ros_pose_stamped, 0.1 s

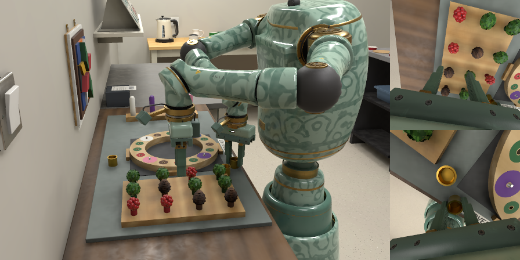R 276 117 34, 0 0 -100, 76 -65 0, 28. L 471 345 144, 0 0 -100, -4 -100 0, 48. Base. Camera 564 1165 557, -14 -92 -36, -99 16 0
right_pose: {position: {x: 0.2756, y: 0.1173, z: 0.0337}, orientation: {x: -0.909, y: -0.417, z: 0.002, w: 0.000}}
right_gripper: {position: 0.0281}
left_pose: {position: {x: 0.4705, y: 0.3452, z: 0.1441}, orientation: {x: 1.000, y: -0.019, z: -0.001, w: 0.001}}
left_gripper: {position: 0.0482}
base: {forward: 0.0000, left: 0.0000, turn_left: 0.000}

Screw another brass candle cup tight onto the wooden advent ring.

right_pose: {position: {x: 0.2760, y: 0.1175, z: 0.0453}, orientation: {x: -0.909, y: -0.417, z: 0.002, w: 0.001}}
right_gripper: {position: 0.0180}
left_pose: {position: {x: 0.4706, y: 0.3451, z: 0.1440}, orientation: {x: 1.000, y: -0.019, z: -0.001, w: 0.001}}
base: {forward: -0.0001, left: -0.0001, turn_left: 0.000}
